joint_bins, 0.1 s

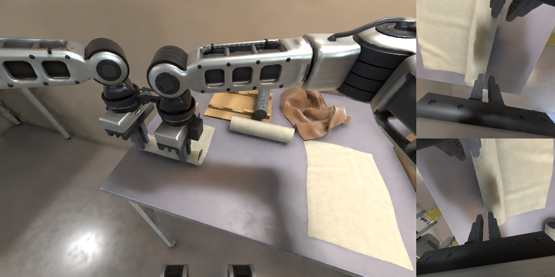R joints 92 5 -95 95 91 -85 18, 370 57 56, 0 0 -100, 95 -32 0, 12. L joints 100 45 -106 111 94 -80 -44, 408 171 53, 0 0 -100, -95 32 1, 12. Torso joints 375. Base. Head 0 49. Camera 118 0 396, 66 0 -75, 0 -100 0

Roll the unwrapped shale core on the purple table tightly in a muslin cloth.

128 128 128 128 128 128 128 28 128 128 128 128 128 128 128 27 128 128 128 128 128 128
